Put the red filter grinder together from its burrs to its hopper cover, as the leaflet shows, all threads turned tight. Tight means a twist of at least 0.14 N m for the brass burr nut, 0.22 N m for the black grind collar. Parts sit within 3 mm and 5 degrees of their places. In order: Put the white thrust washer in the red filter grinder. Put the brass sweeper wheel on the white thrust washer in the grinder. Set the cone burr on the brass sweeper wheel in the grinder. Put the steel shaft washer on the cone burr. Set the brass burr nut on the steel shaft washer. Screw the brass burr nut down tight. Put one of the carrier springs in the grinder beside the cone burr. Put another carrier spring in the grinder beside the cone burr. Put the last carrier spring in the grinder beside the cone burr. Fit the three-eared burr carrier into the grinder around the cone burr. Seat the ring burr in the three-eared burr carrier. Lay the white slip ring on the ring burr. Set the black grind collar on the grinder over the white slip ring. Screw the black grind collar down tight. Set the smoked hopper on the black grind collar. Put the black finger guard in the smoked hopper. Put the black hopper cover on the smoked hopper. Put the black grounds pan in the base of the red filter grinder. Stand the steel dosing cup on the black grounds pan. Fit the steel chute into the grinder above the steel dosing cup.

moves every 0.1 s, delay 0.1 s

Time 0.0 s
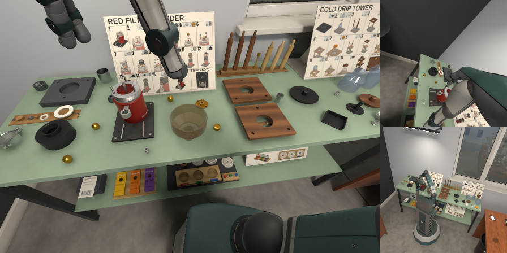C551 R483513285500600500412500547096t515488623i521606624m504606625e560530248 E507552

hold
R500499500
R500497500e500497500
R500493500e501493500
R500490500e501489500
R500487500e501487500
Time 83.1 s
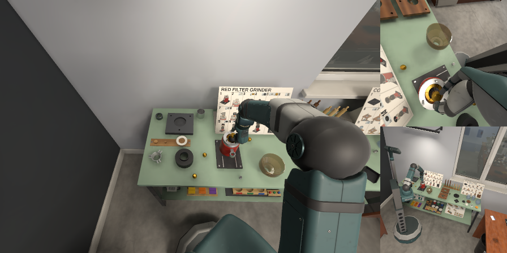C554 R556667360475580554533560427011t515526624i516561624m506544574e552554281 E549554

R507500506500444500500i500501500
R505500508500444500500i500502500
R503500509501444500500i500503501
R501500509501444500500i500504501
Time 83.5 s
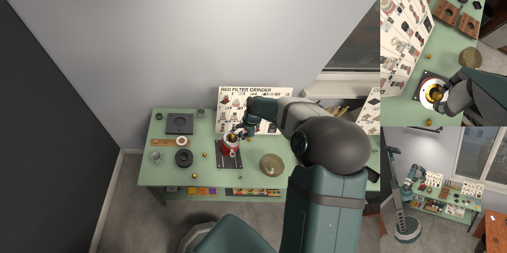C554 R557667361443580518576560476012t515526624i516563624m506544574e556556283 E549554

R499501508500444500500i500504501
R497501508500445500500i499503500
R496500508501445500500i499503500
R495500507501444500500
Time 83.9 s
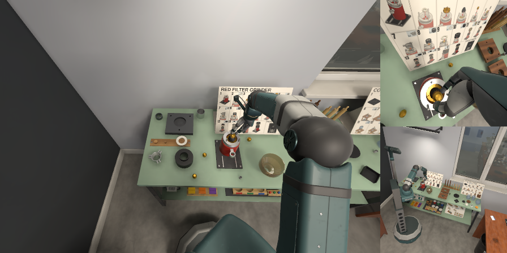C554 R557667363445580474573560533014t515527624i516567625m506544574e557562287 E549554

R493500505500444500500i500501500
R492500503500444500500i500499500
R492500502500444500500i500499500
R492500500500445500500
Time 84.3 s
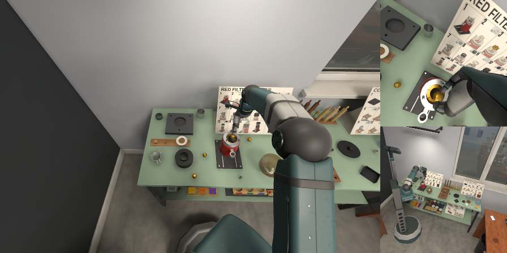C554 R555667364489580441515560578014t515526624i515568625m506544574e555568291 E549554

R492500498500444500500
R492500497500444500500
R493500495500445500500
R494500493500445500500
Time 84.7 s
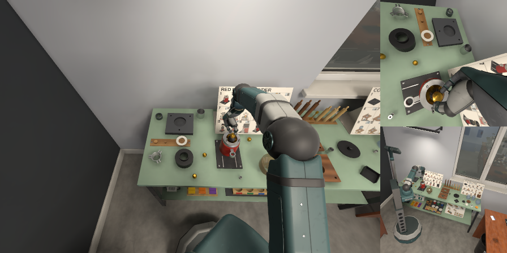C554 R553667363537580452452560564014t515526624i515567625m506544574e551570293 E549554

R495500492500444500500
R497499492500444500500
R499500491500444500500
R501500491500444500500
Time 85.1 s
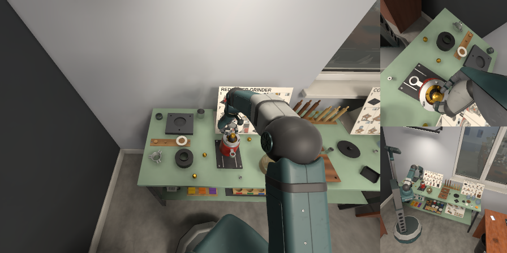C554 R553667362560580496420560506014t515526624i515567625m506544574e548565290 E549554

R502500492499445500500
R504499492499445500500
R506500493500444500500
R507500495500444500500
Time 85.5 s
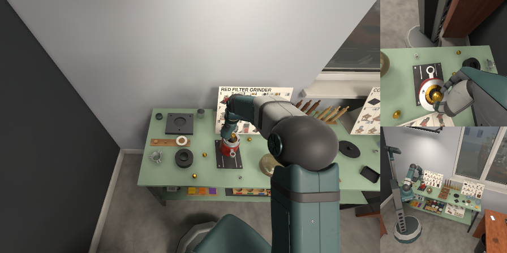C554 R553667360548580537437560451014t515526624i515567625m506544574e547558285 E549554

R507500496499448500500
R505501501499468500500
R502502505500493500500
R499502505500522500500
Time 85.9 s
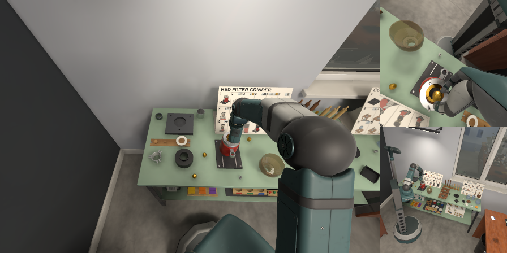C554 R554668360513580559483560422014t515526624i515567625m506544574e549555282 E549554

R496501504500544500500
R495501505500554500500
R496500506500556500500i500498500
R498500506501556500500
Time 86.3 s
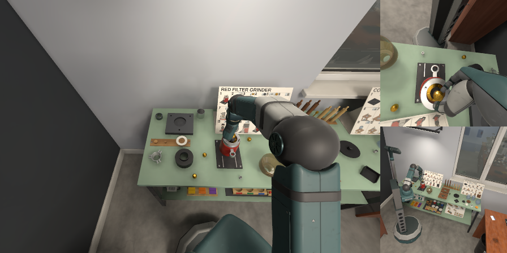C554 R554668361545580539440560447015t515526624i515569626m506544574e548559285 E549554

R499500505501556500500i500497500
R500500505500556500500i500497499
R502500506500556500500
R503500507501556500500i500497499
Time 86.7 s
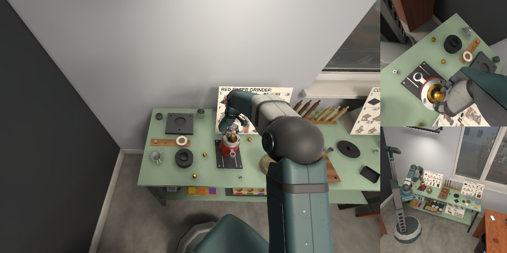C554 R554668362560580492421560510015t515526624i515568626m506544574e548564289 E549554

R505501505501556500500i500497499
R505500503500555500500
R506500503500556500500
R507500502500556500500i500496500
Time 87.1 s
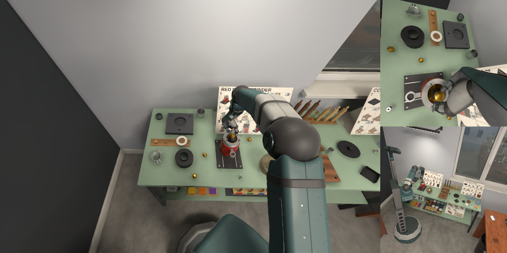C554 R554668362534580450455560566015t515526624i515568625m506544574e551569292 E549554

R508500500500556500500
R508500498500556500500
R507501496500556500500i500495499
R507501495500556500500
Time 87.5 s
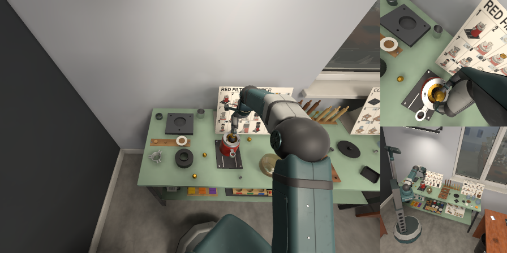C554 R555668363486580442519560578015t515526624i515569626m506544574e555568291 E549554

R505501494500556500500
R504501492500556500500i500494499
R503500491499555500500
R501500491499556500500
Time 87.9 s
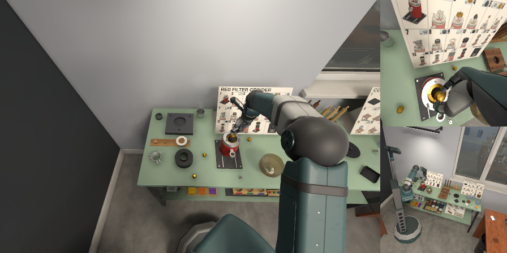C554 R555668362450580467566560545015t515526624i515568625m506544574e557563288 E549554

R498501492499556500500
R496501492499555500500
R495500493500555500500i501493499
R494501494500556500500
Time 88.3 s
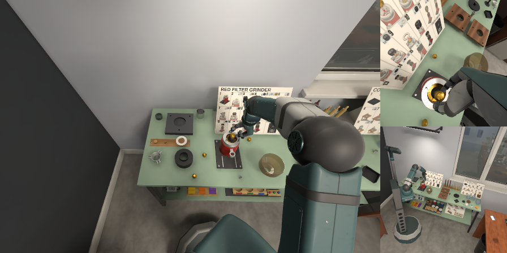C554 R555668362443580521575560473015t515526624i515569626m506544574e556558284 E549554

R493501495499556500500
R492501497499556500500i501492498
R492500499500552500500
R495500500500532500500
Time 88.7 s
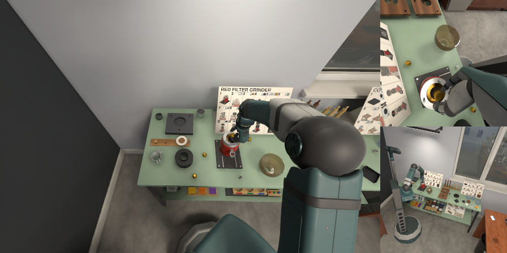C554 R555668361472580553537560429015t515526624i515568626m506544574e552555282 E549554

R499500501500511500500
R500500502i500493499
hold
R499499501
R500497499
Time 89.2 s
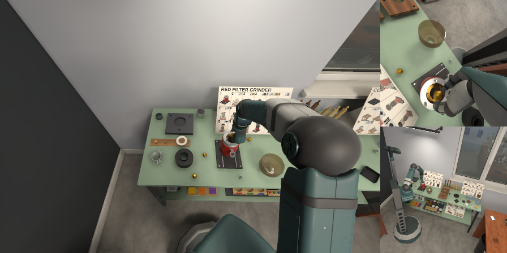C554 R555669361489580559515560421014t515526624i515567625m506544574e551555282 E549554

R501496497501496500500
R504496498501476500500
R507498501500455500500i501496499
R508500505500446500500i500499500
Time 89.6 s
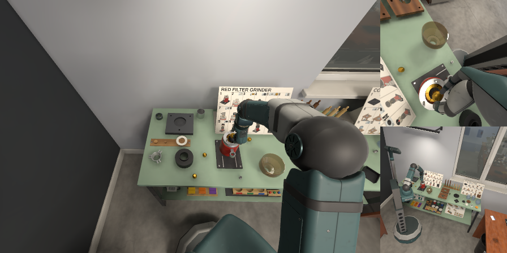C554 R555667360480580557526560425012t515526624i515562625m506544574e552554281 E549554

R507500507500444500500i500503500
R505500508500445500500i500503500
R503501508500444500500i500504501
R501501508500444500500i500504501
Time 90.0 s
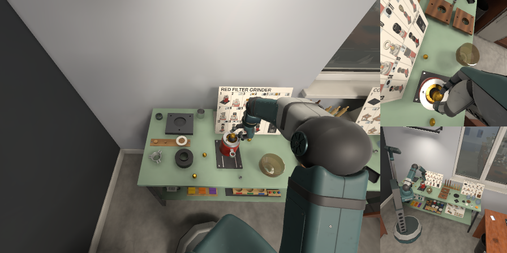C554 R557667361445580524573560468012t515526624i516563624m506544574e556556283 E549554

R499500508501444500500i499504501
R497500508501444500500
R496500508500444500500i499502500
R495500507500444500500i499500500
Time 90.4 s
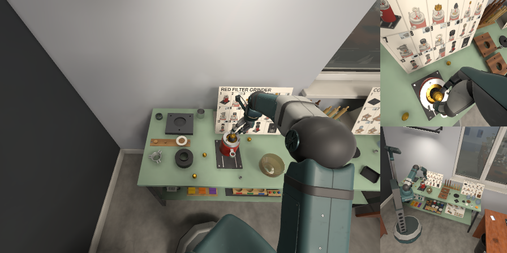C554 R557667363445580475573560533014t515527624i515568626m506544574e557562287 E549554

R493500505501445500500i500499500
R492500503501445500500
R492500501500444500500
R492500500500444500500
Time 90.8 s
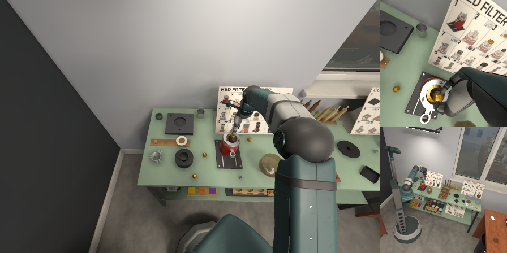C554 R555667364482580443523560577014t515526624i515567626m506544574e555568292 E549554

R492500499500445500500
R492500497500445500500
R493500495500444500500
R494500493500444500500
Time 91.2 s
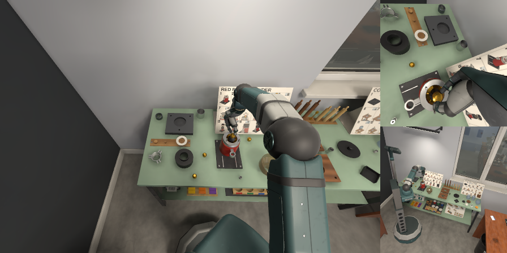C554 R554667364531580449459560569014t515526624i515567626m506544574e551570293 E549554

R495500492500445500500
R497499492500445500500
R499500491499444500500
R501500491499444500500
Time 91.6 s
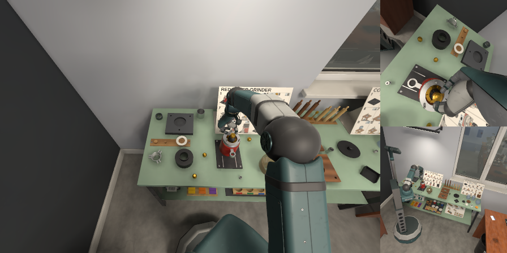C554 R553667362559580490421560515014t515526624i515567626m506544574e548565290 E549554

R502500492500445500500
R504500492500445500500
R506500493499444500500
R507499495499444500500
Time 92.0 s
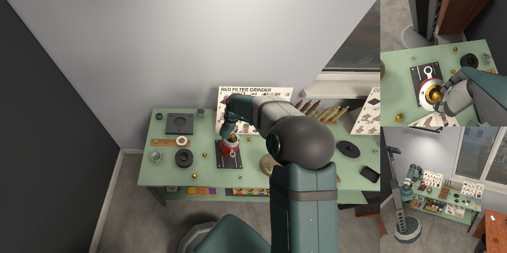C554 R553668360548580537437560452014t515526624i515567626m506544574e547558285 E549554

R507500496500448500500
R505502501500468500500
R502502505500492500500
R499502506500522500500
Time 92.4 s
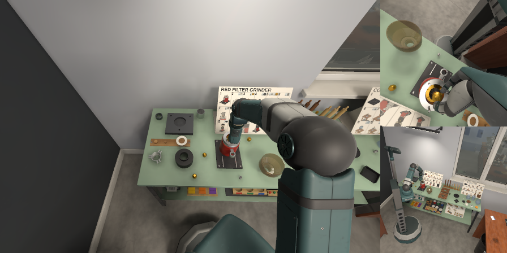C554 R554668360513580559483560422014t515526624i515567626m506544574e549555282 E549554

R496501504500545500500
R496500504500555500500
R496500506500556500500
R497500506500556500500
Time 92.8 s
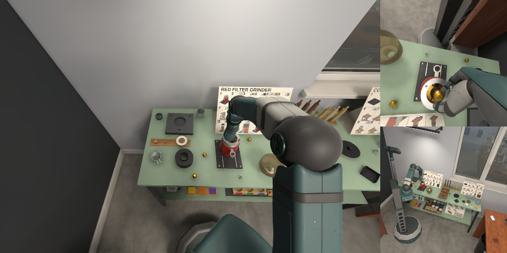C554 R554668361541580544445560442015t515526624i515569626m506544574e548559285 E549554

R499500506501557500500i500497499
R500501507501557500500
R502501506500557500500
R503500506500556500500i500497499
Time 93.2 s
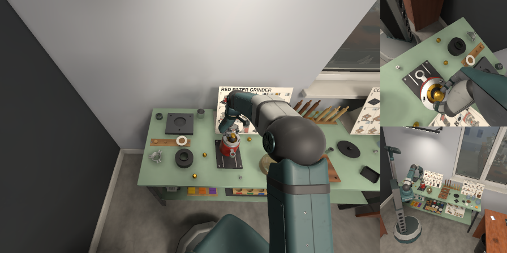C554 R554668362560580499420560502015t515526624i515568625m506544574e548564289 E549554

R504500505501557500500
R505500504501557500500
R506500503500556500500
R507500502500556500500i500496500
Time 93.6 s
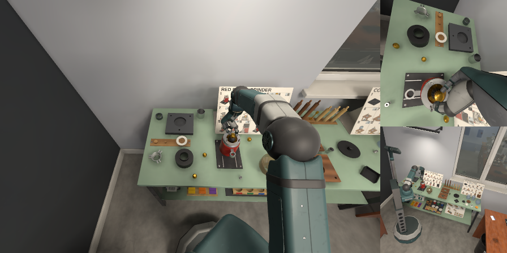C554 R554668362539580454448560561015t515526624i515568625m506544574e551569292 E549554

R508500500500557500500
R508500499500557500500
R507501497500557500500i500495499
R506501495500556500500i500494499
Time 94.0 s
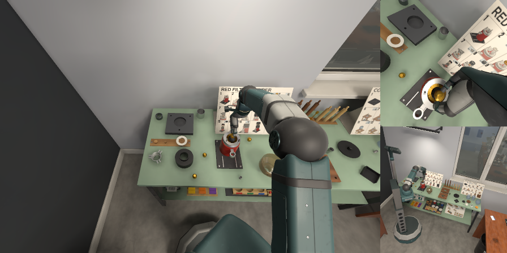C554 R555668363492580440510560579015t515526624i515569626m506544574e555568292 E549554

R505500494500556500500
R504500493500556500500
R502500492499557500500i501494499
R500500492499557500500i501493499
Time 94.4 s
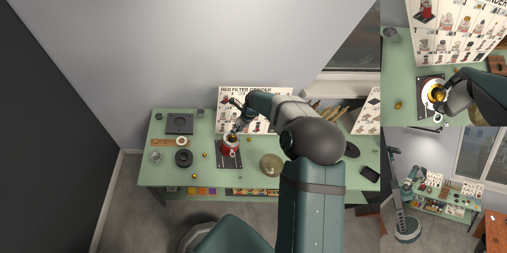C554 R555668362450580466566560546015t515526624i515569626m506544574e557563288 E549554

R498501492499556500500
R497501492499556500500
R495500493500556500500i500492498
R494501494500557500500
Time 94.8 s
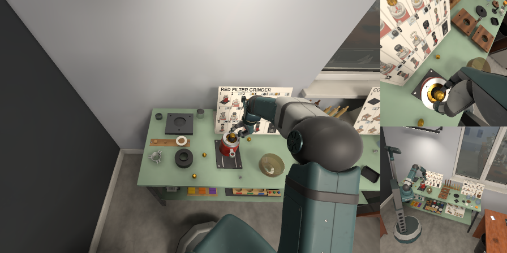C554 R555668362441580514578560481015t515526624i515569626m506544574e556558284 E549554

R493501496499556500500i500491498
R492500497499556500500
R493500499500553500500
R495499501500534500500
